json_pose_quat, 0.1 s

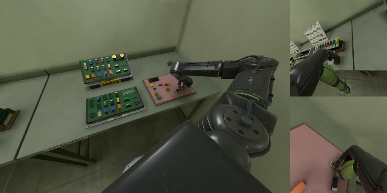R 329 -566 15, -1 -2 -100, -27 -96 3, 4, tips 15 32 124, 16 58 125, 6 44 73, -10 40 65, -21 39 58. L 437 379 263, -1 0 -100, -98 -20 1, 96, tips 15 12 123, 21 -106 124, 4 -106 125, -13 -107 122, -28 -104 102. Base. Head -36 51. Camera 82 -45 525, 51 -38 -77, -59 -80 0
{"right": {"position": [0.329, -0.566, 0.015], "rotation": [0.012, 0.990, -0.138, -0.002], "gripper": 0.004, "thumb": [0.015, 0.032, 0.124], "index": [0.016, 0.058, 0.125], "middle": [0.006, 0.044, 0.073], "ring": [-0.010, 0.040, 0.065], "little": [-0.021, 0.039, 0.058]}, "left": {"position": [0.437, 0.379, 0.263], "rotation": [0.003, 0.774, -0.633, -0.001], "gripper": 0.096, "thumb": [0.015, 0.012, 0.123], "index": [0.021, -0.106, 0.124], "middle": [0.004, -0.106, 0.125], "ring": [-0.013, -0.107, 0.122], "little": [-0.028, -0.104, 0.102]}, "base": [0.000, 0.000, 0.000], "head": [-0.637, 0.884]}

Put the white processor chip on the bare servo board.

{"right": {"position": [0.328, -0.567, 0.017], "rotation": [0.013, 0.990, -0.138, -0.004], "gripper": 0.000, "thumb": [0.016, 0.040, 0.122], "index": [0.017, 0.050, 0.123], "middle": [0.006, 0.044, 0.070], "ring": [-0.010, 0.040, 0.062], "little": [-0.020, 0.039, 0.055]}}
